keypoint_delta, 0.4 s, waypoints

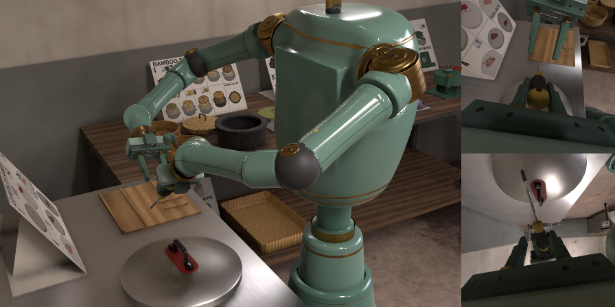R -224 680 1378, 32 49 -81, 89 15 44, 45. L -187 683 1305, -41 70 59, 88 15 44, 32. Base. Camera 913, -1 41 91, 100 3 0

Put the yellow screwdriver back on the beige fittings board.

R519529453506501504494499498 L500500500471495485528504514
